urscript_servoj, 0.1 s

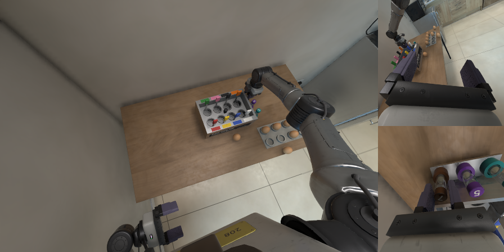R joints 46 43 -62 39 73 -63 -93, 540 -537 113, 0 -1 -100, -100 7 0, 31. L joints -45 3 -2 139 81 -92 60, 111 64 311, -8 -98 -18, -82 16 -54, 94. Torso joints 558. Base. Camera 211 -20 900, 32 -12 -94, -36 -93 0
servoj([0.7994, 0.7429, -1.0840, 0.6760, 1.2695, -1.1063, -1.6284]) # right
rq_move(171) # right
servoj([-0.7825, 0.0519, -0.0296, 2.4283, 1.4107, -1.6032, 1.0551]) # left
rq_move(0) # left
set_torso([0.558])
set_base([0.000, 0.000, 0.0000])

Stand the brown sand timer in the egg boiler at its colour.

rq_move(157) # right
